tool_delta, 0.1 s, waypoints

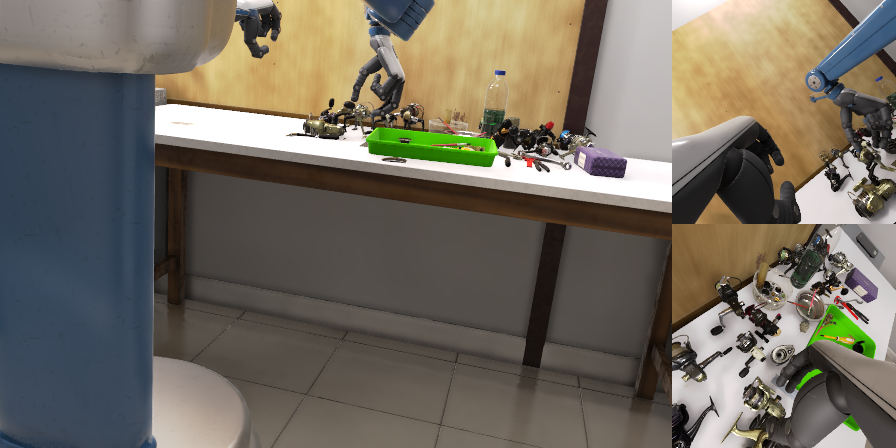R 105 188 1957, -49 87 4, 85 49 -18, 52, tips 21 30 176, 33 103 178, 9 103 178, -14 57 94, -31 56 84. L -177 49 1876, 30 76 57, -35 64 -68, 16, tips 24 -40 154, 24 -93 157, 9 -62 105, -14 -58 94, -30 -56 84. Camera 1040, 2 28 96, 100 -8 0

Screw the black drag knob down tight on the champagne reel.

R479502451501500500499t500500500i500500500m500500500r500500500l501499500 L500500500500500500499t500500500i500500499m500500501r500500500l500500500
